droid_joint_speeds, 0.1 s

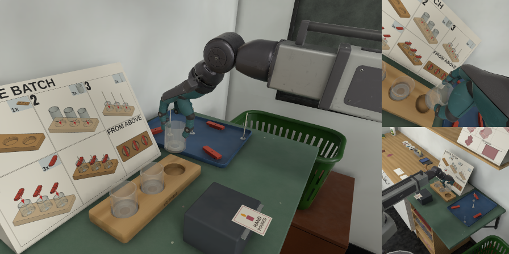R joints 18 94 69 -8 -57 12, 676 -210 145, 0 -1 -100, 88 -47 1, 49, tips 15 15 122, 24 79 123, 6 80 123, -8 29 64, -17 31 56. Torso joints 709. Camera 544 349 426, 15 -89 -43, -98 -19 5

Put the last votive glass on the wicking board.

[-0.01, -0.17, -0.005, -0.02, 0.17, 0.04, 0.63, 0.000, 0.000, 0.000, 0.000, 0.000, 0.000, 0.000, 0.000, 0.000, 0.000, 0.000, 0.000, 0.000, 0.000, 0.000, 0.001]
